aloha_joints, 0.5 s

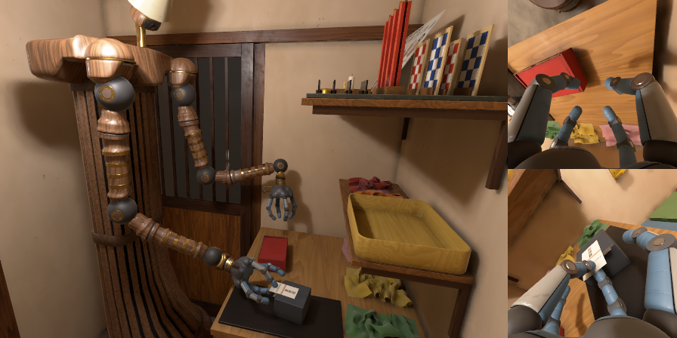R joints -16 -8 -3 72 -116 -32 -55, 668 -181 908, 97 -18 -17, -16 3 -99, 0, tips 0 -4 177, 85 0 179, 0 13 177, -85 0 179. L joints 7 9 9 96 14 -101 -74, 619 305 976, 12 -24 -96, -46 85 -27, 70, tips 0 45 179, 45 0 179, 0 -45 179, -45 0 179. Torso joints 644. Base. Camera 815 -1073 1624, -25 93 -26, 97 26 2
[0.120, 0.156, 0.153, 1.670, 0.246, -1.765, -1.289, 0.36, 0.000, 0.045, 0.179, 0.045, 0.000, 0.179, 0.000, -0.045, 0.179, -0.045, 0.000, 0.179, -0.276, -0.144, -0.047, 1.264, -2.023, -0.559, -0.968, 0.00, 0.000, -0.004, 0.177, 0.085, 0.000, 0.179, 0.000, 0.013, 0.177, -0.085, 0.000, 0.179, 0.644, 0.000, 0.000, 0.000]

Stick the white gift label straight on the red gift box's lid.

[0.120, 0.154, 0.153, 1.674, 0.246, -1.767, -1.289, 0.36, 0.000, 0.045, 0.179, 0.045, 0.000, 0.179, 0.000, -0.045, 0.179, -0.045, 0.000, 0.179, -0.247, -0.194, -0.074, 1.389, -1.908, -0.527, -1.110, 0.00, 0.000, 0.001, 0.172, 0.085, 0.000, 0.179, -0.001, 0.003, 0.174, -0.085, 0.000, 0.179, 0.644, 0.000, 0.000, 0.000]
